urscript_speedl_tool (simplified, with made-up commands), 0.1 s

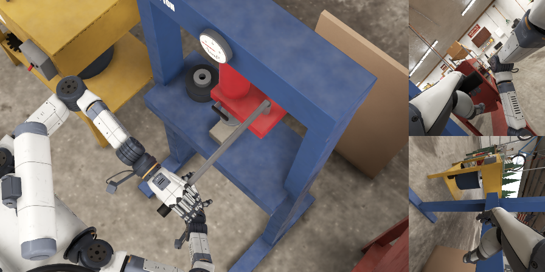R -49 1724 496, 43 73 53, -70 -11 71, 88, tips 15 -5 124, 21 98 126, 4 98 126, -13 99 122, -27 96 107. L -74 1384 336, 50 78 -37, -53 61 59, 26, tips 15 -26 124, 21 -67 126, 4 -67 125, -12 -68 122, -28 -70 109. Camera 2535, -2 93 37, 100 2 0

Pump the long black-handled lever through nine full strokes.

right: speedl(in_tool([0.000, 0.000, 0.000, 0.00, 0.00, 0.00]), a=5)
right: rq_move(20)
right: set_thumb([0.000, 0.000, 0.000])
right: set_index([0.000, 0.000, 0.000])
right: set_middle([0.000, 0.000, 0.000])
right: set_ring([0.000, 0.000, 0.000])
right: set_little([0.000, 0.000, 0.000])
left: speedl(in_tool([-0.023, 0.084, 0.115, 0.03, -0.33, 0.27]), a=5)
left: rq_move(187)
left: set_thumb([0.000, 0.000, 0.000])
left: set_index([0.000, 0.000, 0.000])
left: set_middle([0.000, 0.000, 0.000])
left: set_ring([0.000, 0.000, 0.000])
left: set_little([0.000, 0.000, 0.000])
